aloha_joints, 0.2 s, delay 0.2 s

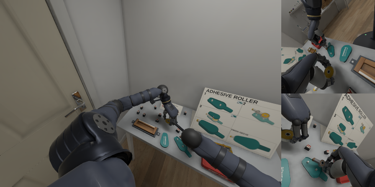R joints 70 0 -97 92 -147 90 -81, 479 114 864, 1 0 -100, 100 -4 1, 0, tips 15 36 124, 18 57 125, 7 45 63, -10 42 56, -22 41 51. L joints 33 47 -29 87 89 -86 -71, 497 285 864, 0 1 -100, -2 100 1, 37, tips 15 -21 125, 24 -72 125, 7 -73 125, -10 -41 57, -22 -41 51. Torso joints 712. Camera 102 69 1435, 47 63 -63, 80 -60 0
[0.573, 0.823, -0.504, 1.510, 1.549, -1.505, -1.237, 0.38, 0.015, -0.021, 0.125, 0.024, -0.072, 0.125, 0.007, -0.073, 0.125, -0.010, -0.041, 0.057, -0.022, -0.041, 0.051, 1.220, -0.002, -1.692, 1.611, -2.574, 1.570, -1.413, 0.00, 0.015, 0.036, 0.124, 0.018, 0.057, 0.125, 0.007, 0.045, 0.063, -0.010, 0.042, 0.056, -0.022, 0.041, 0.051, 0.712]

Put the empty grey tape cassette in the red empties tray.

[0.484, 0.854, -0.463, 1.647, 1.483, -1.365, -0.986, 0.22, 0.016, -0.033, 0.122, 0.023, -0.066, 0.124, 0.006, -0.067, 0.123, -0.010, -0.042, 0.056, -0.022, -0.042, 0.051, 1.281, 0.234, -1.734, 1.783, -2.553, 1.310, -1.654, 0.00, 0.018, 0.052, 0.119, 0.019, 0.042, 0.119, 0.007, 0.044, 0.063, -0.010, 0.042, 0.056, -0.021, 0.041, 0.051, 0.712]
